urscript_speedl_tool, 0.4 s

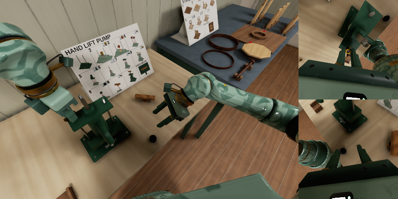R 37 469 271, -65 74 -16, -24 0 97, 54. L -235 338 203, 0 100 1, 86 0 -51, 17. Base. Head -12 52. Camera 584, 0 79 62, 100 0 0

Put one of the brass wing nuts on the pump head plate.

speedl(in_tool([0.000, 0.000, 0.000, 0.00, 0.00, 0.00]), a=5) # right
rq_move(130) # right
speedl(in_tool([-0.001, 0.000, 0.022, 0.00, 0.00, 0.00]), a=5) # left
rq_move(255) # left
set_base([0.000, 0.000, 0.000])
set_head([0.00, 0.00])
